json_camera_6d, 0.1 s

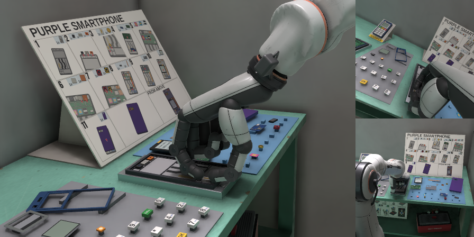R 48 105 716, -6 99 16, -85 -13 50, 0, tips 24 50 155, 26 80 158, 9 63 95, -14 59 85, -30 57 77. Base. Camera 1098, -5 -95 -30
{"arm": {"position": [0.048, 0.105, 0.716], "rotation": [-0.518, 0.104, -0.849, -0.853, -0.132, 0.504], "gripper": 0.000, "thumb": [0.024, 0.050, 0.155], "index": [0.026, 0.080, 0.158], "middle": [0.009, 0.063, 0.095], "ring": [-0.014, 0.059, 0.085], "little": [-0.030, 0.057, 0.077]}, "base": [0.000, 0.000, 0.000]}

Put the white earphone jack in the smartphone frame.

{"arm": {"position": [0.047, 0.106, 0.716], "rotation": [-0.518, 0.105, -0.849, -0.853, -0.133, 0.504], "gripper": 0.002, "thumb": [0.024, 0.048, 0.155], "index": [0.026, 0.081, 0.158], "middle": [0.009, 0.063, 0.096], "ring": [-0.014, 0.059, 0.085], "little": [-0.029, 0.057, 0.078]}, "base": [0.000, 0.000, 0.000]}
